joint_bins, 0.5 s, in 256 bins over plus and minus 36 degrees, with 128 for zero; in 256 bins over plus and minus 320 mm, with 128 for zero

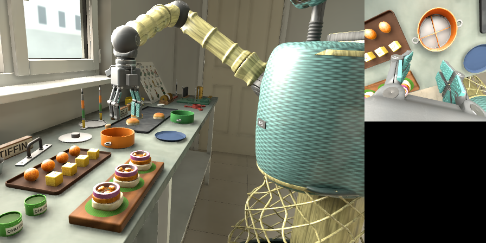R joints 129 26 58 107 121 70 124, 675 -18 136, 0 0 -100, -86 -52 0, 67. Torso joints 476. Camera 640 855 331, -17 -95 -24, -99 16 5

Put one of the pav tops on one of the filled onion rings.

137 169 110 145 117 134 122 152 128
